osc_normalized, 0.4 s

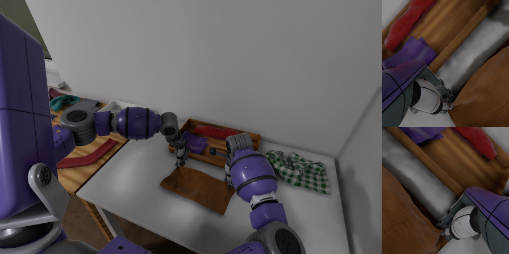R 575 -224 816, -40 -6 -92, 90 14 -40, 0, tips 14 49 124, 26 49 125, 3 45 125, -10 44 55. L 587 -1 816, -39 10 -92, -89 22 40, 0, tips 18 -46 124, 25 -55 127, 5 -43 123, -11 -43 56. Base. Camera 85 -304 1468, 71 34 -61, 41 -91 -3

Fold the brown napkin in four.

[0.033, -0.003, -0.035, 0.013, -0.066, 0.001, 0.99, 0.000, 0.000, 0.000, 0.000, 0.000, 0.000, 0.000, 0.000, 0.000, 0.000, 0.000, 0.000, 0.021, -0.002, -0.032, -0.022, -0.060, 0.000, 1.00, 0.000, 0.000, 0.000, 0.000, 0.000, 0.000, 0.000, 0.000, 0.000, 0.000, 0.000, 0.000, 0.000, 0.000, 0.000]
